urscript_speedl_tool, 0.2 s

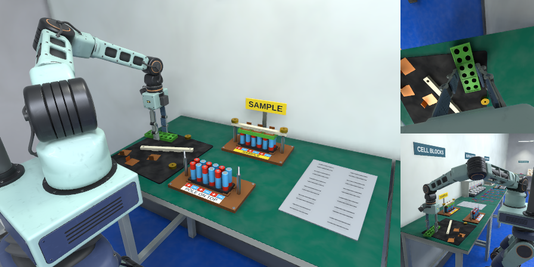R -199 491 1050, 0 100 0, 47 0 88, 48. Base. Camera 1300, -3 44 90, 100 6 0

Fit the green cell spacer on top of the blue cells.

speedl(in_tool([-0.003, -0.002, -0.040, 0.00, 0.00, 0.00]), a=5)
rq_move(189)
set_base([0.000, 0.000, 0.00])
